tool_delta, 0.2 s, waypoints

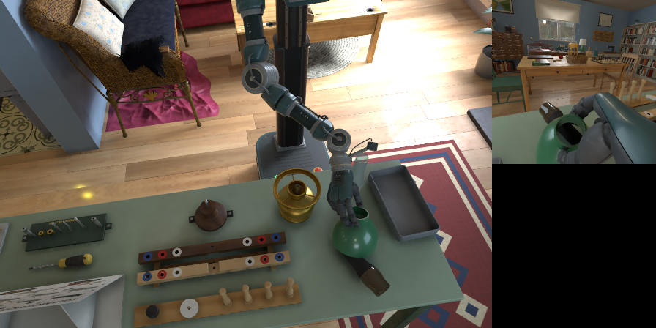R 250 951 491, 40 76 -51, -49 -29 -82, 53, tips 15 12 125, 24 79 126, 6 81 125, -10 40 66, -21 39 60. Base. Camera 1067, -6 81 59, 100 8 0

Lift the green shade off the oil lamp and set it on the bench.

R500500500501500501481t501523496i499489498m500489497r500500498l500500497
